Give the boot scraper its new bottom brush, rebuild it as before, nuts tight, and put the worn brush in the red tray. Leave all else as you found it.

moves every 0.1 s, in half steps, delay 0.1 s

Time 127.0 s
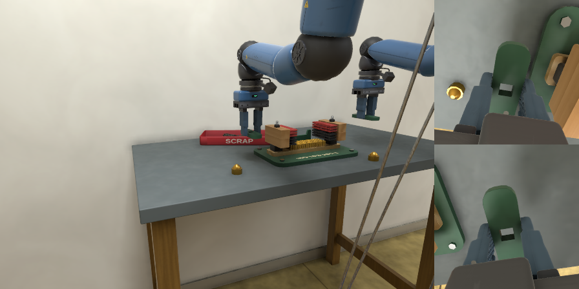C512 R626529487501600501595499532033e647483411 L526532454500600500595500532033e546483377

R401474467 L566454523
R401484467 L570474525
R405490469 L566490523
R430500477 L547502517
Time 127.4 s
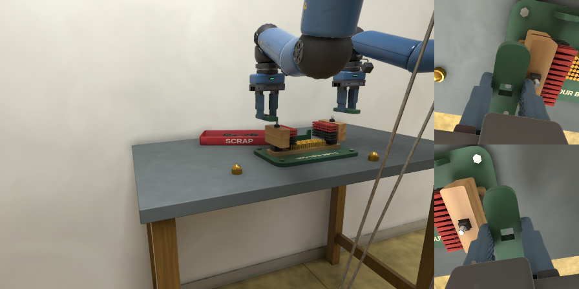C512 R605524480501600500595499532033e642483412 L541524459500600500595500532033e549482382

R456510487 L527508507
R479508493 L512506502
hold
hold
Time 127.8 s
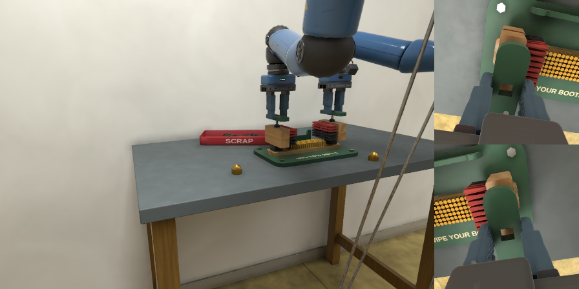C512 R596525477501600500595499532033e640482412 L546525461500600500595500532033e550482382

hold
R500510500 L500510500
R500522500500502500500 L498522499
R500526500 L499526497
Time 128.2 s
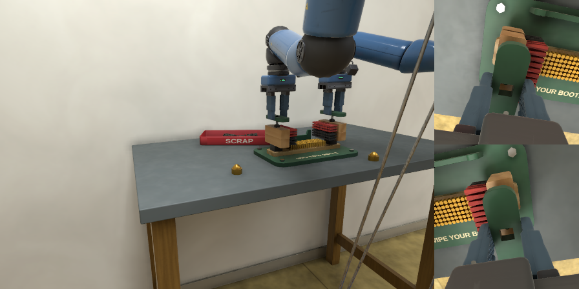C512 R597527477500600500595500531033e640482412 L546527461500600500595500532033e550482382

R500522500 L501524498
R501512498
L501502498
hold
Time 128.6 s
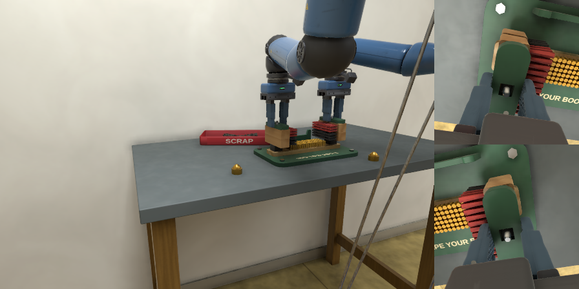C512 R597532478500600500595500531033e641482412 L546531461500600500595500532033e550482381

hold
R500500500500500500516 L500500500500500500516
hold
hold
hold
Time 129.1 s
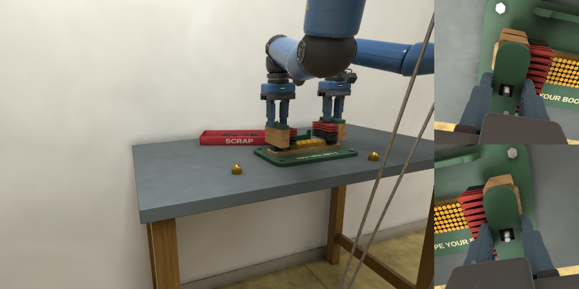C512 R597532478500600500595500531045e641482412 L546532460500600500595500532034e550482381

hold
hold
hold
hold
R501486498 L500484500
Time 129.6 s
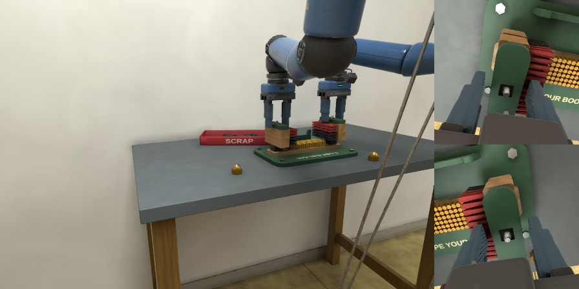C512 R597532478500600500595500531049e641482412 L546532461500600500595500532049e550482381

R503474497500498500493 L497470497500498500493
R509466486500488500500 L486464486500488500500
R521466469500478500500 L470466470500480500500
R535478449500472500500 L451478453500476500500
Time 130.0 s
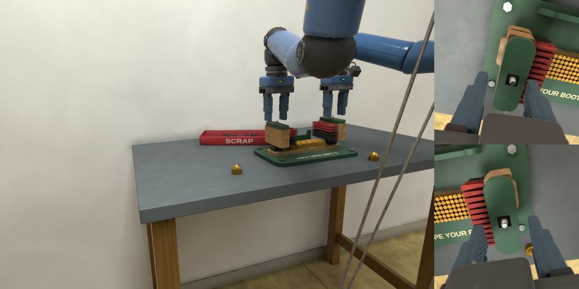C512 R599525474500600500592500539041e642483409 L542525458500600500592500539042e549482379

R545492431500470500500 L437494438500474500500
R549504426500470500500 L431506431500472500500
R545514431500468500500 L430514433500470500500
R540528440498468499500 L431524436500468500500
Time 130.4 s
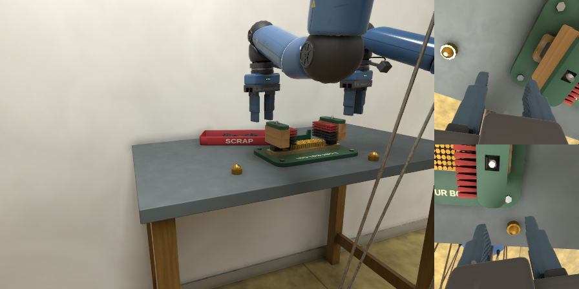C512 R609525459500600501580500560042e652485394 L528525443501600501581499558042e548484368

R535540449498468499500 L435532439499468502500
R530550457500468500500 L442544448497466501500
R525558466500468500500 L450556455497466501500
R517566476500470500500 L463570466499468502500
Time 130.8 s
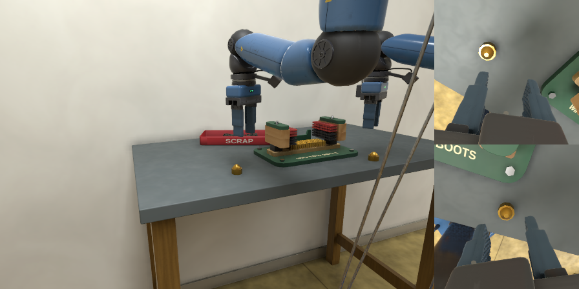C512 R616536449500600500563500578042e660484383 L515535431501600500564500577042e550485360

R510568484500474500500 L476574477500470500500
R505554491500480500500 L488560487500478500500
R503534499500486500500 L495540496499488502500
R500516500 L498520499
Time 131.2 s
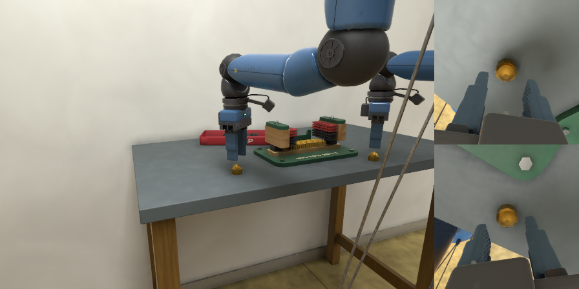C512 R617548447500600500550500587042e661484381 L511548428500600500550500587042e551485359

R500504500
L500498500502500501500
hold
R500502500 L501502498
